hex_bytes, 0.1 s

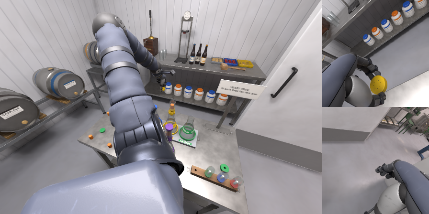R 470 250 -39, 0 100 0, 96 0 27, 96, tips 15 -12 123, 21 106 124, 4 106 125, -13 107 122, -28 104 102. L 13 424 707, -1 100 0, -31 0 -95, 33, tips 15 -22 124, 24 -70 125, 6 -70 125, -10 -43 56, -22 -42 51. Head 75 41. Camera 694, 0 66 76, 100 0 0

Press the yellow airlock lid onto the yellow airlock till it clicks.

7FF80080080080080000080080080080080080080080080080080080080080080088C85777E80F8078F0CED800800800800800800800800800800800800800800800800800
